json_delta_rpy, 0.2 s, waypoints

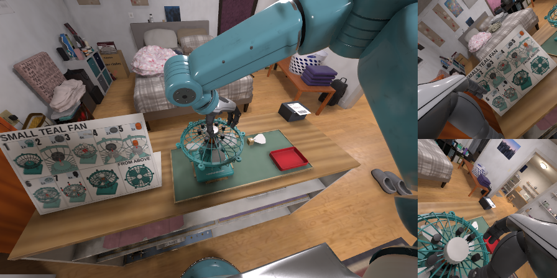R 475 -144 252, 2 -8 -100, 36 -93 9, 62, tips 15 7 124, 24 84 126, 6 84 125. L 300 426 317, 0 0 -100, -100 0 0, 96, tips 15 12 123, 21 -106 124, 4 -106 125. Base. Head -14 46. Camera 160 -20 549, 68 -17 -72, -25 -97 0

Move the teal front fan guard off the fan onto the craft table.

{"right": {"position": {"x": 6.1, "y": 3.9, "z": 2.0}, "rotation": {"roll": 0.8, "pitch": 0.8, "yaw": 12.0}, "grip": 0.62, "thumb": {"thumb_x": 0.0, "thumb_y": 1.9, "thumb_z": 0.0}, "index": {"index_x": 0.0, "index_y": 0.2, "index_z": 0.0}, "middle": {"middle_x": 0.0, "middle_y": 0.2, "middle_z": 0.0}}, "left": {"position": {"x": 0.1, "y": 0.2, "z": -0.3}}}
